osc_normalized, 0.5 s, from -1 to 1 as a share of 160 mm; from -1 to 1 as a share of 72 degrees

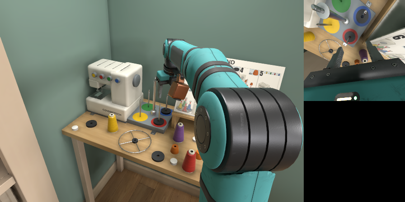R 398 -635 198, 10 -10 -99, -71 -71 0, 64. Base. Camera 164 133 632, 32 -80 -51, -92 -39 4

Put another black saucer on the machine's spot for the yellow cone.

[-0.140, 0.562, -0.416, -0.124, -0.132, 0.005, -0.24, 0.000, 0.000, 0.000]
